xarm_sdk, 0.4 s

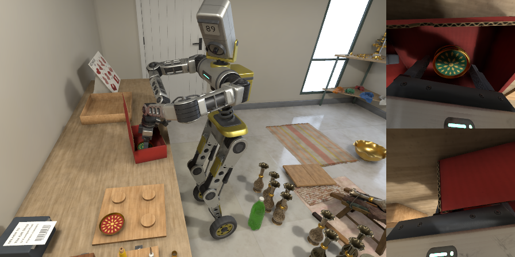R 449 -64 28, 57 1 -82, -4 100 -2, 9. L 461 73 32, 17 -4 -98, 22 98 0, 96. Base. Camera 556 1011 706, -30 -80 -53, -94 33 3
right.set_servo_cartesian([448.6, -64.1, 27.8, -178.7, 34.5, -177.2])
right.set_gripper_position(72)
left.set_servo_cartesian([460.8, 73.3, 31.9, 179.8, 10.1, 167.2])
left.set_gripper_position(740)
base.move(0.0, 0.0, 0.0)

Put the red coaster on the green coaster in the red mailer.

right.set_servo_cartesian([448.5, -64.7, 22.2, -177.5, 36.0, -176.3])
right.set_gripper_position(56)
left.set_servo_cartesian([462.0, 75.7, 70.5, 180.0, 10.1, 167.3])
